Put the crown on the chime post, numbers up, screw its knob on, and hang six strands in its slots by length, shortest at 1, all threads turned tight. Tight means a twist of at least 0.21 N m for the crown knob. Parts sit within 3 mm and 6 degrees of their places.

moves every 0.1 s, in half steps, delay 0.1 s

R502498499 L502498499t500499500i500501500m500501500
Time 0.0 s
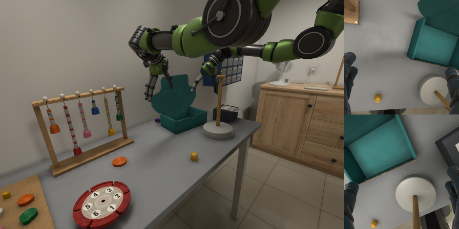C520 R543549469486599508596511527126t500425646i512574647m488574647e624497403 L485541432499597525568482571126t500575645i512426647m488426647e531486340

R517500503503498500500 Lt500491500i500509500m500509500
R542504507508496501500 Lt500488500i500512500m500512500
R574508514515494504500 Lt500489500i500511500m500511500
R603512520519494506500 Lt500489500i500511500m500511500
R621514525522492507500 Lt500489500i500511500m500511500
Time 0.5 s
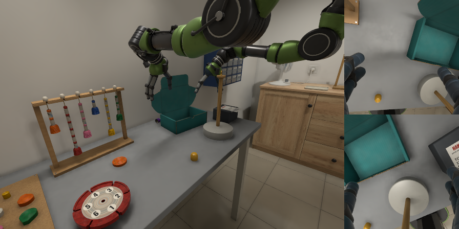C520 R550550471484598513595511530126t500425646i512574647m488574647e627498401 L485541432499597525568482571107t500562646i512439647m488439647e531486341

R629516526525490507500 Lt500489500i500511500m500511500
R631518525525490507500 Lt500489500i500511500m500511500
R629518523525490507500 Lt500489500i500511500m500511500
R630518518525490507500 Lt500489500i500511500m500511500
R632518510526490506500 Lt500489500i500511500m500511500
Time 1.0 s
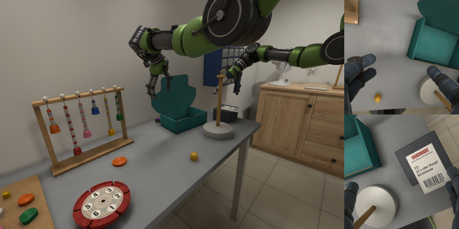C520 R577554477477593529592511539126t500425646i512574647m488574647e640502389 L485541432499597525568482571072t500545646i512456647m488456647e531486341

R633518497526490506500 Lt500489500i500512500m500512500
R632518482526492506500 Lt500497499i500503499m500503499
R630518469525492504500 Lt500488497i500510498m500510498
R628518459525492504500 Lt500496499i500503499m500503499
R625518455525490504500 Lt500488498i500509499m500509499
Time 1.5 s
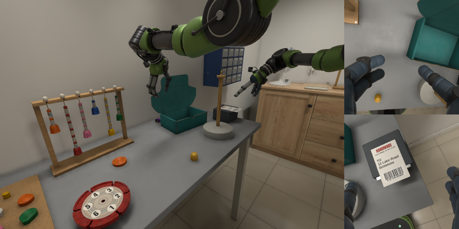C520 R606558475470585544588507547126t500425646i512574647m488574647e645502375 L485541432499597525568482571045t500531644i512469646m488469646e531486341

R623520452525490504500 Lt500501501i500499501m500499501
R620520452523490505500 Lt500503501i500499501m500499501
R618518453523492505500
R602516460520494503500
R577512470514496502500
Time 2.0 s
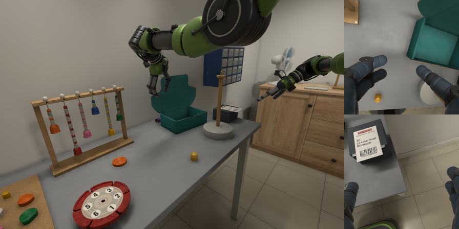C520 R631561465462574556584502554126t500425646i512574647m488574647e640501365 L485541432499597525568482571043t500531645i512470646m488470646e531486341

R547508479508496501500
hold
R509500496
hold
hold
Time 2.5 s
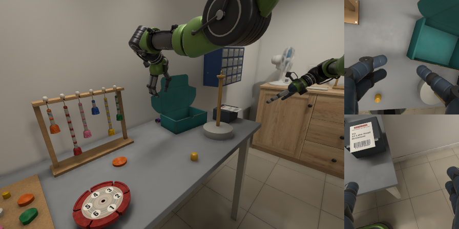C520 R639563462460570559583500556126t500425646i512574647m488574647e637501366 L485541432499597525568482571044t500531645i512470646m488470646e531486341

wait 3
L502498496
R502498496
hold
L502498496
hold
hold
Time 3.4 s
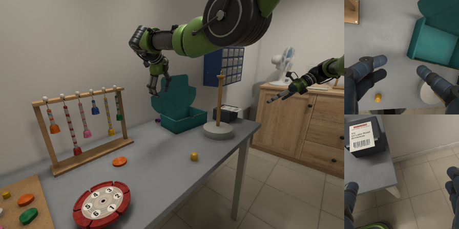C520 R639563462460570559583500556126t500425646i512574647m488574647e637501365 L485540432499597525568482571044t500531645i512470646m488470646e531486340

hold
R502498499 L500496497
R502490499e500492500 L500488497e498490501
R502480499e500482500 L500478497e498480501
R502476499e500476500 L500474497e498474501
R500482497e500480500 L502482499e498480501
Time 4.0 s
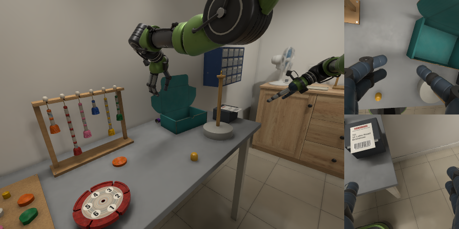C520 R639561462460570559583500556126t500425646i512574647m488574647e637500365 L485538432499597525568482571044t500531645i512470646m488470646e531485340

hold
hold
hold
hold
B498507500
B493521500
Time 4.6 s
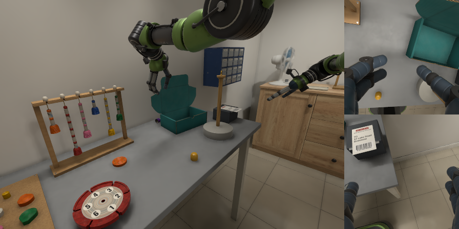C520 R639559462460570559583500556126t500425646i512574647m488574647e637497365 L485537432499597525568482571044t500531645i512470646m488470646e531483340

B488536500
B484546500
B482550500
B483549500
B486542501
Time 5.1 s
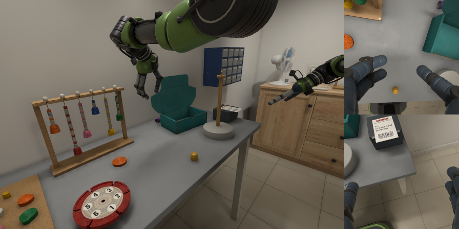C520 R629559440460570559583500556126t500425646i512574647m488574647e628497347 L474537410499597526568482571044t500531645i512470646m488470646e522483322

B490529500
B495513500
hold
hold
L503498500
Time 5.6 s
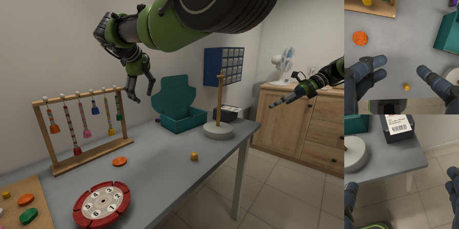C520 R624559432460570559583500556126t500425646i512574647m488574647e622498336 L470537402499597525568482571044t500531645i512470646m488470646e516483310

hold
hold
hold
hold
hold
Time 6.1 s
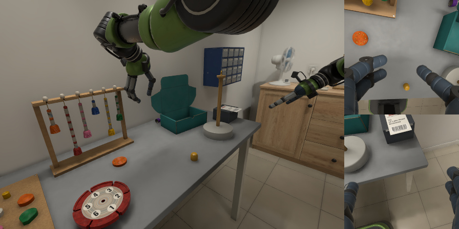C520 R624559431460570559583500556126t500425646i512574647m488574647e622497335 L470537401499597525568482571044t500531645i512470646m488470646e516483310

hold
L505512477495508511500
L506524449490516524500
L508540418485524538500
L509548403481530545500
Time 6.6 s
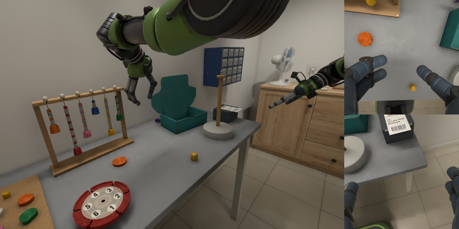C520 R624559432460571559583500556126t500425646i512574647m488574647e622497335 L470540397492597522573490568044t500531645i512470646m488470646e518485308

L511556394477534551500
L511558394475534552500
L510560393475534552500
L510560393477534553500
L510560390477534553500
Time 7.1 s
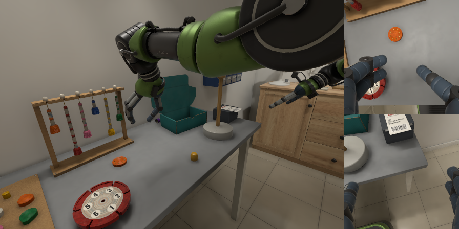C520 R624559432460570559583500556126t500425646i512574647m488574647e622497335 L471552374461591513584529546044t500531645i512470647m488470647e532494294

L510558390477534553500
L510558390477534553500
L510560390477534553500
L510560390477536553500
L510560390475536552500
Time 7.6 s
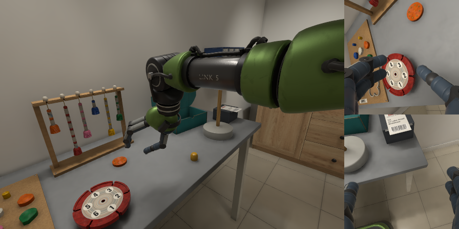C520 R624559432460570559583500556126t500425646i512574647m488574647e622497335 L472564351431572513573566518044t500531645i512470647m488470647e548499275

L509560391475534552500
L508558397479532549500
L508546418484524540500
L508532443490518527500
L505516469493510515500
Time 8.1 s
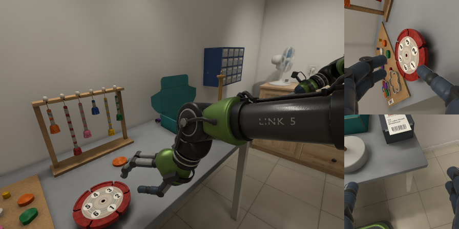C520 R624559432460570559583500556126t500425646i512574647m488574647e622497335 L473576331415547522546588492044t500531645i512470647m488470647e560497259

hold
hold
hold
hold
hold
hold
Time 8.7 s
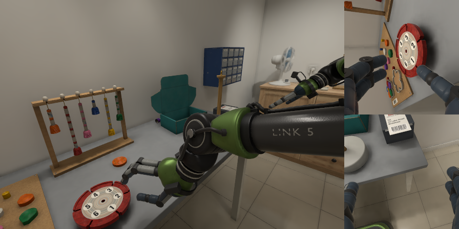C520 R624559432460570559583500556126t500425646i512574647m488574647e622497335 L473577328413544524542590488044t500531645i512470647m488470647e562497257

hold
hold
L499500498
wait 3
Lt500509500i500508500m500508500
Li500513499m500513499
Li500517496m500517496
Li500516495m500516495
Li500515495m500515495
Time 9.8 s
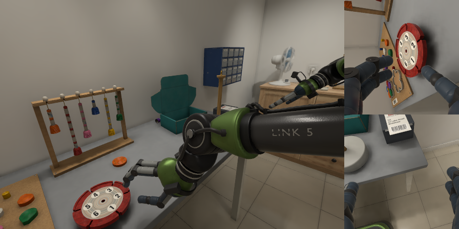C520 R624559432460570559583500556126t500425646i512574647m488574647e622497335 L473577328413544524542590488040t500539645i512482645m488482645e562497257

Li500513495m500513495
Li500512496m500512496
Li500509497m500509497
hold
hold
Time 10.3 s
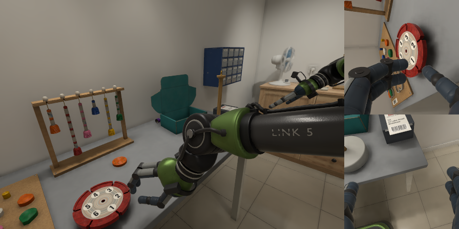C520 R624559432460570559583500556126t500425646i512574647m488574647e622497335 L473577328413544524542590488021t500540645i512502638m488502638e562497257

hold
L492520499
L483538497
L475554496
L470556496
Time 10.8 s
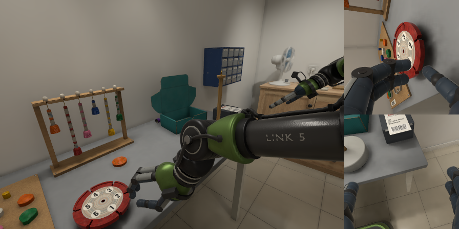C520 R624559432460570559583500556126t500425646i512574647m488574647e622497335 L471581328413544524542590488019t500540645i512504638m488504638e561497259

L464544501
L462526505
L460512509
L460504509
L463500509
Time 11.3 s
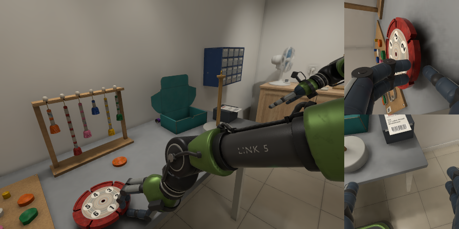C520 R624559432460570559583500556126t500425646i512574647m488574647e622497335 L463588329413544524542590488019t500540645i512504638m488504638e555499267

L470498506
L481498504
hold
L497498500
hold
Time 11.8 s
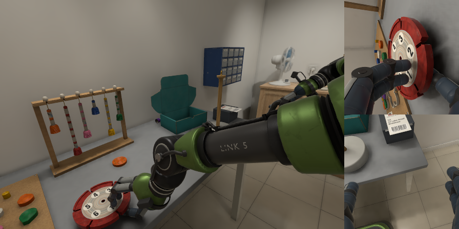C520 R624559432460570559583500556126t500425646i512574647m488574647e622497335 L458588330413544524542590488019t500540645i512504638m488504638e551499271

hold
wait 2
Lt500484501i500506494m500506494
Lt500485501
Lt500481499i500506494m500506494
Lt500481496i500504494m500504494
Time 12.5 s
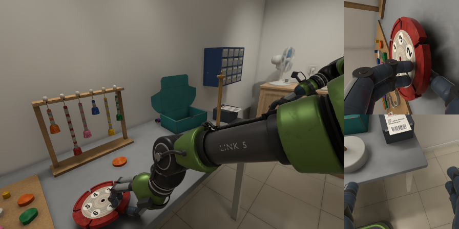C520 R624559432460570559583500556126t500425646i512574647m488574647e622497335 L458588330413544524542590488004t500529646i512508633m488508633e551499271

Lt500478493i500505493m500506493
Lt500476491i500508492m500508492
Lt500476490i500512489m500512489
hold
hold
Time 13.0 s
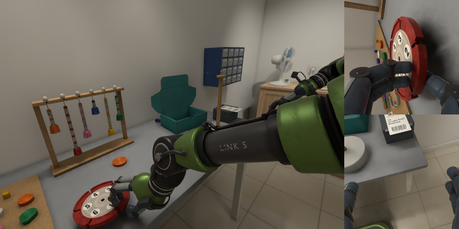C520 R624559432460570559583500556126t500425646i512574647m488574647e622497335 L458588330413544524542590488001t500524646i512506632m488506632e551499271

L507480503503500508500
L517460510505504514500
L543446526505512514500
L567442543503522508500
L588442558501530504500
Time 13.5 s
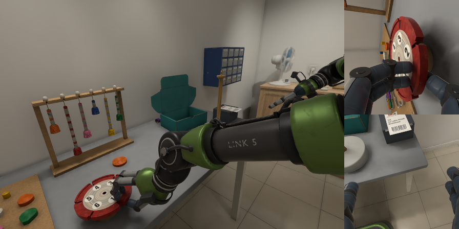C520 R624559432460570559583500556126t500425646i512574647m488574647e622497335 L461583332412539527537592489001t500524645i512506632m488506632e554499268

L596442567501534502500
L601442570501538502500
L602442572501538502500
L602442572501538502500
L602442572500538500500
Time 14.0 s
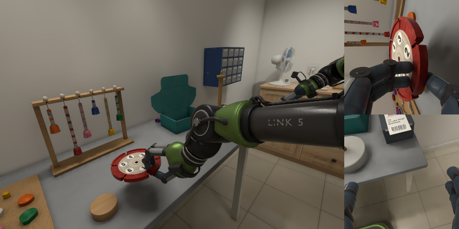C520 R624559432460570559583500556126t500425646i512574647m488574647e622497335 L481571347420538547532593481001t500524645i512506632m488506632e560497256

L602442572500538500500
L602442572500538500500
L601440573500538500500
L602440575502538499500
L602442575502540499500
